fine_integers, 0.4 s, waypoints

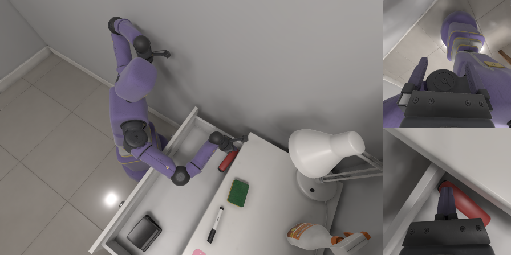R 541 -244 746, 61 -15 -78, -9 -99 12, 0. L 195 164 922, 0 0 -100, 0 -100 0, 68. Camera 254 -464 1640, 10 39 -92, 98 -21 2
54082,-24352,74554,28320,-715,9788,0,19465,16382,92198,-31409,-15,51,6800

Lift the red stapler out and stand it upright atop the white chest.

50544,-26614,74864,28146,2562,11014,4000,19380,16356,92264,-31408,-9,10,6800
